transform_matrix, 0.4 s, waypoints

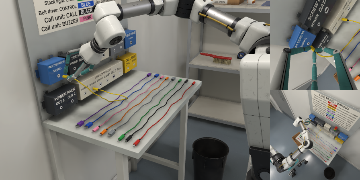R 744 106 205, 74 7 -67, -66 -6 -74, 13, tips 0 -24 199, 7 2 197, -7 2 197. Base. Camera -56 759 584, 54 -73 -41, -81 -58 -4
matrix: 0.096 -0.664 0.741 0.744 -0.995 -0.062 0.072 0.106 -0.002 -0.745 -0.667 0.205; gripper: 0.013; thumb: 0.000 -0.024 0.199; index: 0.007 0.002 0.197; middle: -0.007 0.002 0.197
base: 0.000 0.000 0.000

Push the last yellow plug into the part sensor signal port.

matrix: 0.098 -0.679 0.728 0.759 -0.995 -0.068 0.070 0.106 0.002 -0.731 -0.682 0.205; gripper: 0.000; index: -0.003 0.001 0.193; middle: 0.003 0.000 0.194
